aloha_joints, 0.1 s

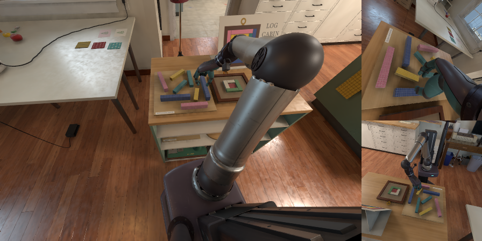R joints 46 24 20 88 31 68 -96, 511 -136 88, 0 0 -100, 56 83 0, 32, tips 15 23 124, 24 70 125, 7 71 125, -10 40 67, -21 39 59. Torso joints 406. Base. Camera 9 133 559, 53 -15 -83, -28 -96 0
[0.797, 0.425, 0.344, 1.536, 0.549, 1.181, -1.670, 0.34, 0.015, 0.023, 0.124, 0.024, 0.070, 0.125, 0.007, 0.071, 0.125, -0.010, 0.040, 0.067, -0.021, 0.039, 0.059, 0.406, 0.000, 0.000, 0.000]

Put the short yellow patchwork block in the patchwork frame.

[0.767, 0.460, 0.378, 1.554, 0.529, 1.185, -1.747, 0.34, 0.015, 0.022, 0.124, 0.024, 0.070, 0.125, 0.007, 0.071, 0.125, -0.010, 0.040, 0.066, -0.021, 0.039, 0.060, 0.406, 0.000, 0.000, 0.000]
